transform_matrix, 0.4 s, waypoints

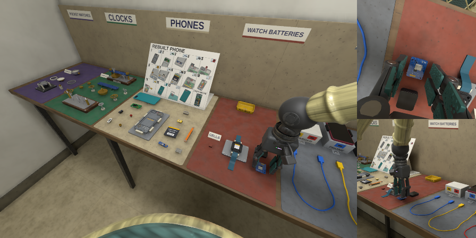R 527 -111 40, -1 0 -100, 0 100 0, 46. Base. Camera 125 37 515, 67 33 -66, 44 -90 0
matrix: -1.000 -0.001 -0.007 0.527 -0.001 1.000 -0.002 -0.111 0.007 -0.002 -1.000 0.040; gripper: 0.046
base: 0.000 0.000 0.000

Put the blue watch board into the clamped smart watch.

matrix: -1.000 -0.001 -0.006 0.526 -0.001 1.000 -0.001 -0.110 0.006 -0.001 -1.000 0.025
